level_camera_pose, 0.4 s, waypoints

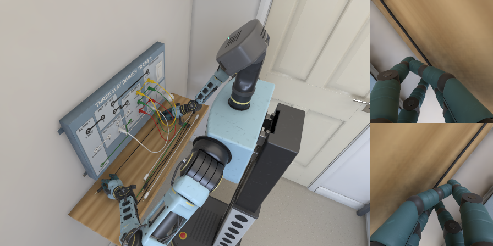R -81 998 966, -81 57 12, -56 -71 -43, 0, tips 18 21 124, 19 31 140, -19 11 140, -19 -4 138. L -323 998 509, -60 55 58, -1 72 -69, 0, tips 19 -22 124, 19 -31 139, -19 -10 140, -19 6 138. Base. Camera 1016, 3 74 68, 100 -5 0
R480750492419557512444429457000t500500500i500500500m500500500r500500500 L419750377440555558499572431000t500500500i500500500m500500500r500500500 B500500500

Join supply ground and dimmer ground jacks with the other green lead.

R496750484419557512444429458000t500511493i500486499r500489502 L434750370440555558499572431000t500489495i500514500r500507502
